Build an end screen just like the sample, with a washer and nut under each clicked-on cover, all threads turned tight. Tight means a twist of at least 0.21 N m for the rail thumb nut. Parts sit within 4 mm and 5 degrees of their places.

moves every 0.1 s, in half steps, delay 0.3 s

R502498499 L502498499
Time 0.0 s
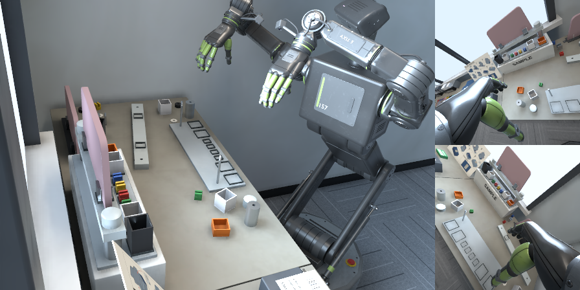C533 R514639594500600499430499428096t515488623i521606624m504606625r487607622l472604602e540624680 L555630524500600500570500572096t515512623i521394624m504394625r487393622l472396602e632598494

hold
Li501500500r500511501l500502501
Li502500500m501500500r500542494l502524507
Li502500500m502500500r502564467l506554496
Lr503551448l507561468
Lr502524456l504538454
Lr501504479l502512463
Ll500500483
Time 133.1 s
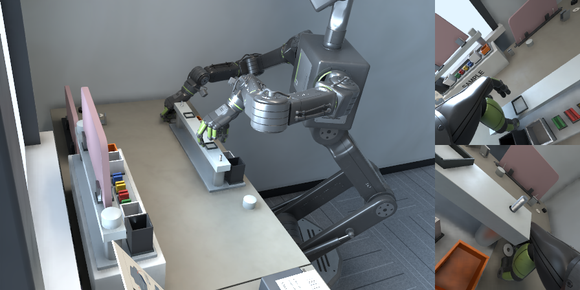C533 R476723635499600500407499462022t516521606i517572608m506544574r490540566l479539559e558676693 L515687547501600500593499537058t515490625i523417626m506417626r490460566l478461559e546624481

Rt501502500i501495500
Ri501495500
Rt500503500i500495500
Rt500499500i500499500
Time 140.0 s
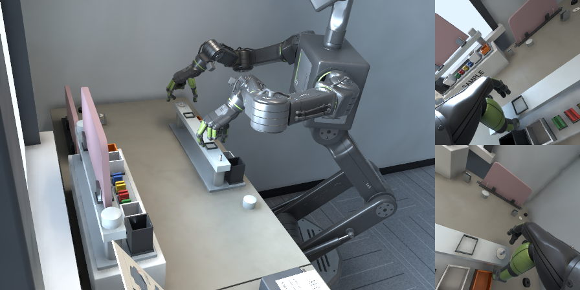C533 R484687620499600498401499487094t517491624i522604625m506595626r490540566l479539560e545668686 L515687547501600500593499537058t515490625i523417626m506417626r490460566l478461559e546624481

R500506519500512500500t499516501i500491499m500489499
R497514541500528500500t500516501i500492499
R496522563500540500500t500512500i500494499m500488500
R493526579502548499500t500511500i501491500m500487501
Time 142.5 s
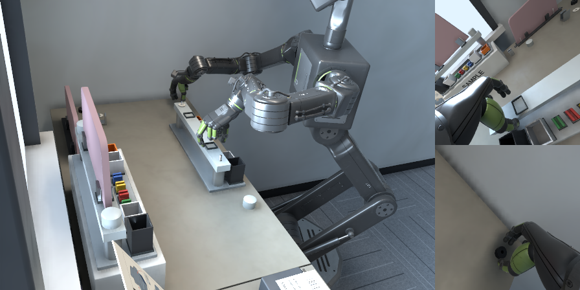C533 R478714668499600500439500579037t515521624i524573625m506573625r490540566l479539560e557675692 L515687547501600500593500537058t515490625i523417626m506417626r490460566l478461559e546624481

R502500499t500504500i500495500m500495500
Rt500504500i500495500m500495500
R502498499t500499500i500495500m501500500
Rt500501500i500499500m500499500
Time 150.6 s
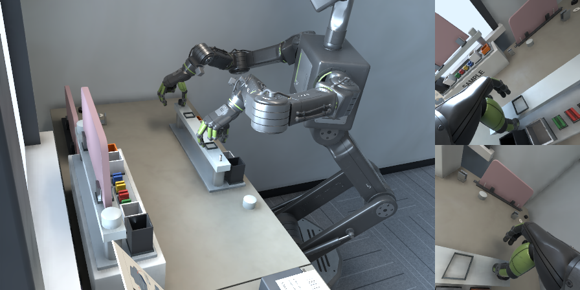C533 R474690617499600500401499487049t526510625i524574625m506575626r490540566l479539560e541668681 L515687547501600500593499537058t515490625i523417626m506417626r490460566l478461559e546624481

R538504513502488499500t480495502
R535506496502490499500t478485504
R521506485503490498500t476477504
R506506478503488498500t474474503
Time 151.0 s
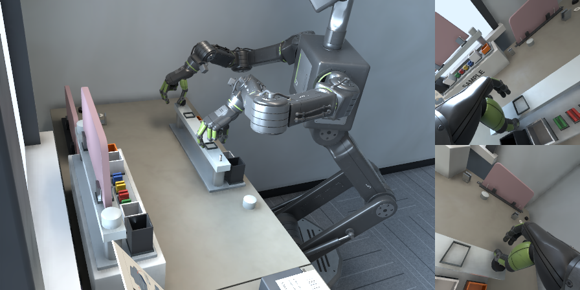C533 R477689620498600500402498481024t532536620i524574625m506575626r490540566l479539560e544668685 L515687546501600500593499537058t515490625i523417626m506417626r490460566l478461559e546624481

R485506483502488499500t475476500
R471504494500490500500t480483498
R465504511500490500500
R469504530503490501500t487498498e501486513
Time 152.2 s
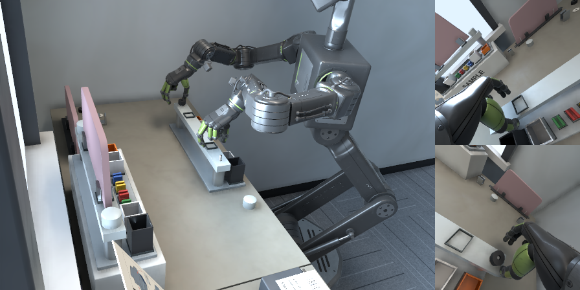C533 R478690623499600500407499464045t502514623i524574625m506575626r490540566l479539560e546667689 L515687547501600500593500537058t515490625i523417626m506417626r490460566l478461559e545624482

R506498499500498500500
Rt503499500
hold
hold
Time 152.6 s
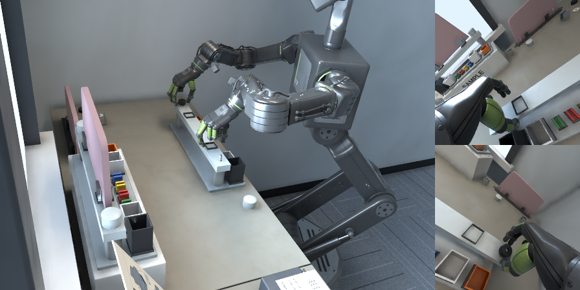C533 R484690621498600500407499463039t513520624i524574625m506575626r490540566l479539560e548668690 L515687547501600500593500537058t515490625i523417626m506417626r490460566l478461559e546624481

R489496478
R477494460
R469496463
R465498481t500502500
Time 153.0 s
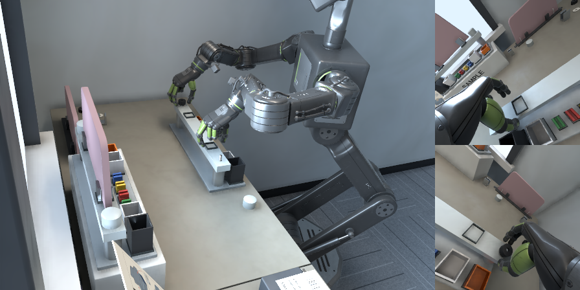C533 R484691621499600500408499462040t515519624i524574625m506575626r490540566l479539560e548668690 L515687547501600500593499537058t515490625i523417626m506417626r490460566l478461559e546624481

R464496503t500506500
R468498521t498507500
R482498536t494507500
R498498548t490504500
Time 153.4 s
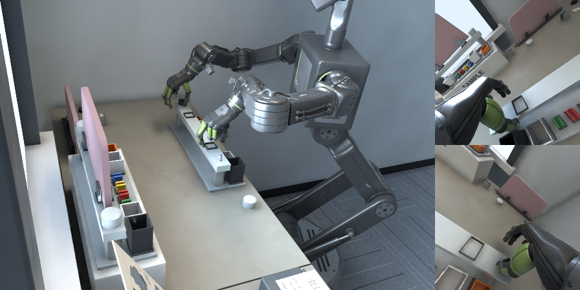C533 R478690614499600500408499462044t518515624i524574625m506575626r490540566l479539560e542668682 L515687547501600500593500537058t515490625i523417626m506417626r490460566l478461559e546624481

R519502544t488498500
R536504530t489490501
R544506504t494485501
R540502481t499484502
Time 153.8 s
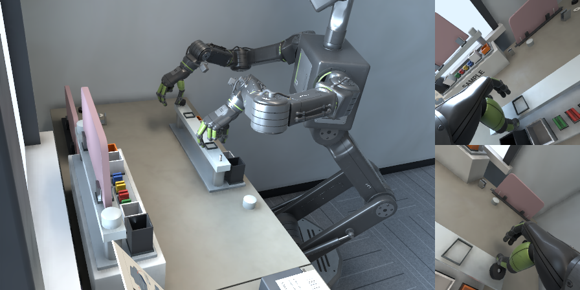C533 R474689619498600500407498462028t518532623i524574625m506575626r490540566l479539560e544667686 L515687546501600500593499537058t515490625i523417626m506417626r490460566l478461559e546624481

R523500465t503488501
R503498459t506493501
R482498466t508498501
R470498481t507503500
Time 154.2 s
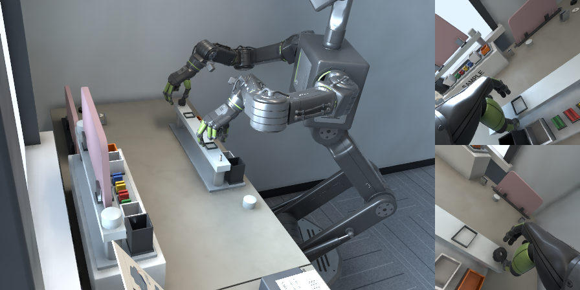C533 R481690620498600500407498462042t506518624i524574625m506575626r490540566l479539560e546668687 L515687548500600500593500537058t515490625i523417626m506417626r490460566l478461559e545624481

R466498502t505508500
R468500521t502512500
R480498537t497514499e507488519
R495500547t492513499
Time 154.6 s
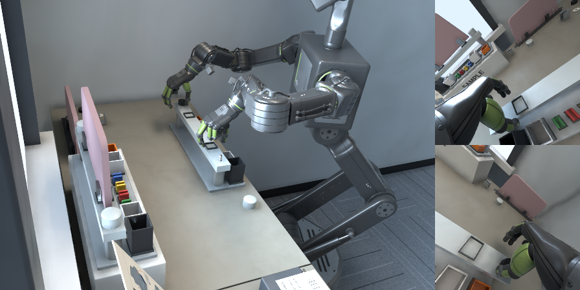C533 R478690614499600500408499462053t517507625i524574625m506575626r490540566l479539560e542668682 L515687547501600500593500537058t515490625i523417626m506417626r490460566l478461559e546624481

R515502545t489508500
R533504536t486498501
R541506515t484488503
R543508493t483478504 L505496501500500500500
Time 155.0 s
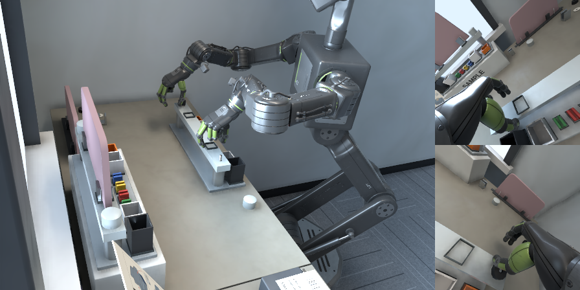C533 R475690618498600499407498462029t528530622i524574625m506575626r490540566l479539560e544666686 L515687546501600500593499537058t515490625i523417626m506417626r490460566l478461559e546624481

R530508475t486469506 L504496500
R517506469t490460507
R499506475t495455506
R484510489t498454504
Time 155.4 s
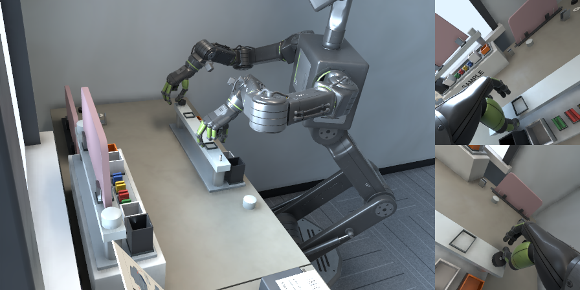C533 R479690619497600499407497463012t515547617i524574625m506575626r490540566l479539560e546667688 L514687547501600500593499537058t515490625i523417626m506417626r490460566l478461559e546624481

R476512510t503456502
R477516528t506461500
R492518542t506466499
R511518549t504470498
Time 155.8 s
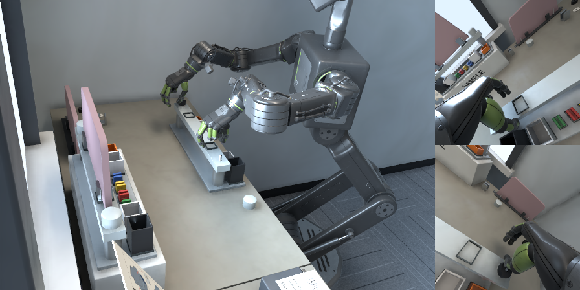C533 R476688613497600500408497461034t506526622i524574625m506575626r490540566l479539560e541667682 L515687547501600500593499537058t515490625i523417626m506417626r490460566l478461559e546623481

R532518546t500472498
R549518539t494471498
R562518522t491468499
R566518505t490466500
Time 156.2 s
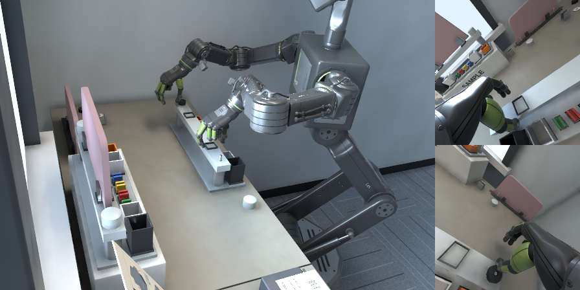C533 R473688618498600499407497462036t523524624i524574625m506575626r490540566l479539560e543666686 L514688546501600500593499537058t515490625i523417626m506417626r490460566l478461559e546624481

R551516500t491465501
R532518502t495468501
R518516503t498470501
Rt501476501
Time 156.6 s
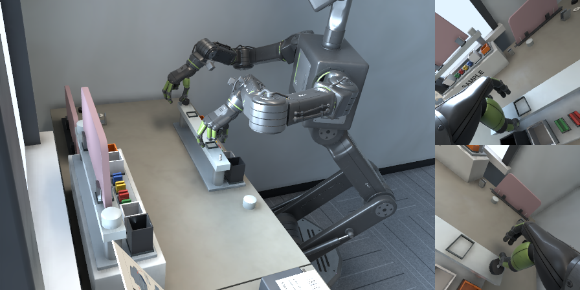C533 R482688620497600499407497463028t515532621i524574625m506575626r490540566l479539560e547667689 L515687547501600500593499537058t515490625i523417626m506417626r490460566l478461559e545623481

Rt503480501
Rt504482501
Rt505483501
Rt506484501
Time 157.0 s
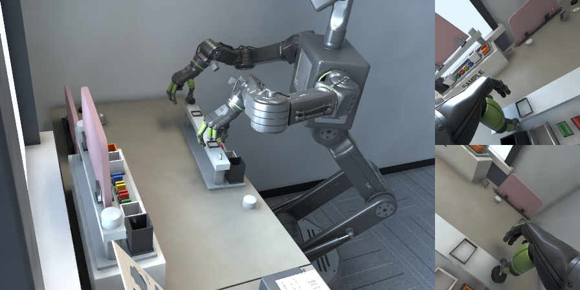C533 R483689620498600500408498462038t512522622i524574625m506575626r490540566l479539560e547667689 L515687547501600500593499537058t515490625i523417626m506417626r490460566l478461559e546624481

Rt506485501
hold
Rt502486501
Rt499488501
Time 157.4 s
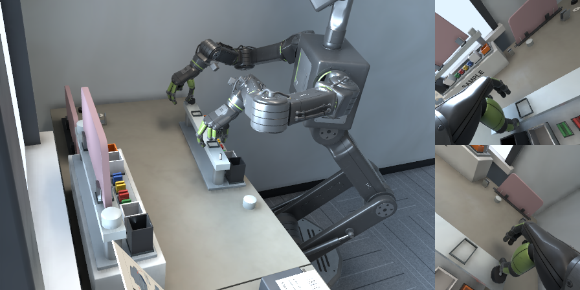C533 R483689620498600500408498462037t514522622i524574625m506575626r490540566l479539560e547667689 L515687547501600500593499537058t515490625i523417626m506417626r490460566l478461559e546624481

Rt497490500
Rt495492500
Rt493493501
Rt492493501
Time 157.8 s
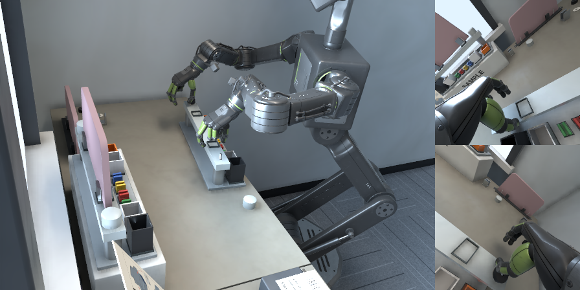C533 R484689620499600500408499462041t522519622i524574625m506575626r490540566l479539560e547668689 L515687547501600500593499537058t515490625i523417626m506417626r490460566l478461559e546624481

Rt491494501
Rt491495501
R502496508t490496501
R500474507t490497500
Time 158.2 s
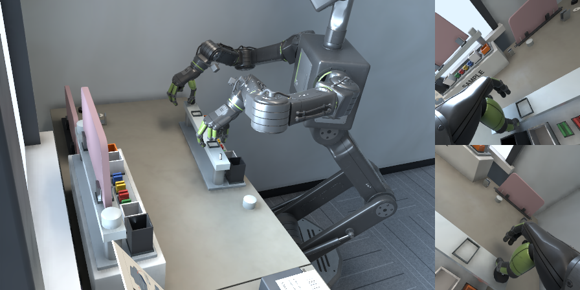C533 R484690619499600500407499462040t520519622i524574625m506575626r490540566l479539560e547668689 L515687547501600500593499537058t515490625i523417626m506417626r490460566l478461559e546624481

R503462510t489497500
R518472519t490497500
R534490522t501501502
R538496521499500498500t505502502
